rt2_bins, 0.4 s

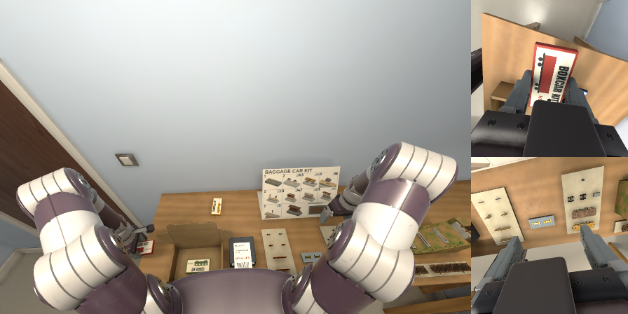R 322 -432 256, 0 0 -100, 0 -100 0, 94. L 294 394 141, 1 1 -100, 99 12 2, 54. Base. Camera 24 -4 917, 72 -4 -69, -6 -100 0

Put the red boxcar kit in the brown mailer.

0 128 128 128 128 128 128 0 92 68 131 127 128 104 136 128 128 128
